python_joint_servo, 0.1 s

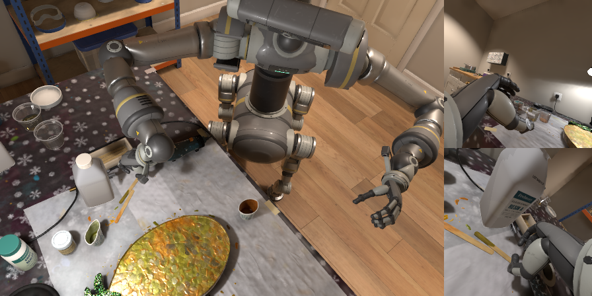R joints 138 64 -108 107 69 -109 148, 646 -395 37, 0 0 -100, -27 -96 0, 9, tips 14 24 90, 15 55 91, 5 36 63, -8 34 55, -18 32 50. L joints 48 68 -12 122 -1 -5 124, 719 232 184, 48 -83 -28, -81 -30 -50, 61, tips 13 -2 104, 18 -76 105, 3 -76 105, -10 -77 102, -23 -77 91. Torso joints 71. Camera 1160 -111 911, -61 -4 -79, -15 99 7
right.servo_j([2.415, 1.114, -1.884, 1.874, 1.207, -1.897, 2.585])
right.gripper.move(0.009)
right.move_thumb(0.014, 0.024, 0.090)
right.move_index(0.015, 0.055, 0.091)
right.move_middle(0.005, 0.036, 0.063)
right.move_ring(-0.008, 0.034, 0.055)
right.move_little(-0.018, 0.032, 0.050)
left.servo_j([0.842, 1.193, -0.205, 2.126, -0.013, -0.095, 2.163])
left.gripper.move(0.061)
left.move_thumb(0.013, -0.002, 0.104)
left.move_index(0.018, -0.076, 0.105)
left.move_middle(0.003, -0.076, 0.105)
left.move_ring(-0.010, -0.077, 0.102)
left.move_little(-0.023, -0.077, 0.091)
torso.move(0.071)

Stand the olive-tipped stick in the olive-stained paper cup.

right.servo_j([2.432, 1.109, -1.928, 1.874, 1.209, -1.867, 2.600])
right.gripper.move(0.010)
right.move_thumb(0.014, 0.023, 0.090)
right.move_index(0.015, 0.056, 0.091)
right.move_ring(-0.008, 0.034, 0.056)
left.servo_j([0.844, 1.194, -0.204, 2.130, -0.012, -0.099, 2.163])
left.gripper.move(0.062)
left.move_index(0.018, -0.077, 0.105)
left.move_middle(0.004, -0.076, 0.105)
left.move_little(-0.023, -0.078, 0.090)
torso.move(0.070)
